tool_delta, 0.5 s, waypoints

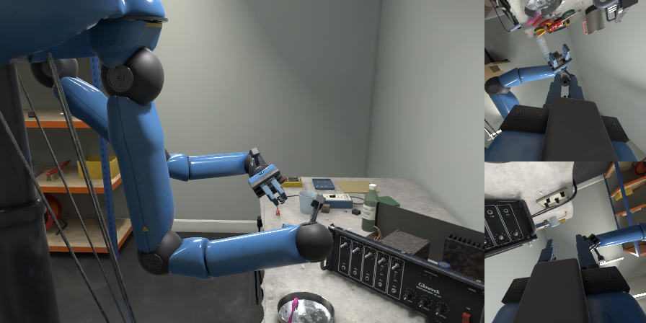R 134 462 899, -2 41 91, -98 -17 6, 42. L 101 412 1037, 31 17 -94, 84 -51 19, 18. Base. Camera 1393, 0 28 96, 100 0 0

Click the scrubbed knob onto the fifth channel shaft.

R469507522476465504499 L500501500500500556482 B500500500
